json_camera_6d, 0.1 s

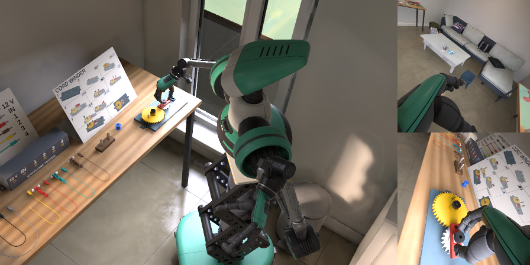R -175 -172 2290, -9 67 74, -90 26 -35, 29, tips 15 25 124, 24 68 125, 6 69 126, -10 40 66, -21 39 59. L 78 257 1214, -87 42 24, -24 -81 54, 96, tips 15 12 123, 21 -106 124, 4 -106 125, -13 -107 122, -28 -104 102. Base. Camera 1613, 8 -69 -72
{"right": {"position": [-0.175, -0.172, 2.290], "rotation": [0.427, 0.692, -0.583, -0.900, 0.264, -0.346], "gripper": 0.029, "thumb": [0.015, 0.025, 0.124], "index": [0.024, 0.068, 0.125], "middle": [0.006, 0.069, 0.126], "ring": [-0.010, 0.040, 0.066], "little": [-0.021, 0.039, 0.059]}, "left": {"position": [0.078, 0.257, 1.214], "rotation": [-0.421, -0.411, -0.809, -0.244, -0.808, 0.537], "gripper": 0.096, "thumb": [0.015, 0.012, 0.123], "index": [0.021, -0.106, 0.124], "middle": [0.004, -0.106, 0.125], "ring": [-0.013, -0.107, 0.122], "little": [-0.028, -0.104, 0.102]}, "base": [0.000, 0.000, 0.000]}

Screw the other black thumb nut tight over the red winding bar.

{"right": {"position": [-0.176, -0.173, 2.290], "rotation": [0.818, 0.469, -0.333, -0.568, 0.565, -0.599], "gripper": 0.029, "thumb": [0.015, 0.025, 0.124], "index": [0.023, 0.068, 0.125], "middle": [0.006, 0.069, 0.126], "ring": [-0.010, 0.040, 0.066], "little": [-0.021, 0.039, 0.059]}, "left": {"position": [0.078, 0.257, 1.214], "rotation": [-0.421, -0.411, -0.809, -0.245, -0.807, 0.537], "gripper": 0.096, "thumb": [0.015, 0.012, 0.123], "index": [0.021, -0.106, 0.124], "middle": [0.004, -0.106, 0.125], "ring": [-0.013, -0.107, 0.122], "little": [-0.028, -0.104, 0.102]}, "base": [0.000, 0.000, 0.000]}
